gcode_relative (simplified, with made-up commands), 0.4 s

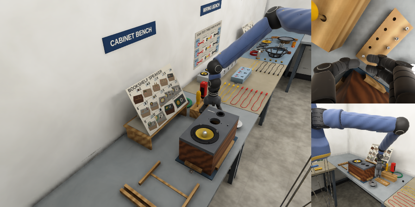R 615 -464 47, 0 0 -100, -92 -39 0, 14, tips 0 -19 159, 15 17 160, -15 18 160. Base. Camera 437 629 890, 40 -73 -56, -90 -44 -6

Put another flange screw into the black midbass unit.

G91 G1 X0.2 Y-0.1 Z-12.5 A0.0 B0.0 C0.0 S14.7
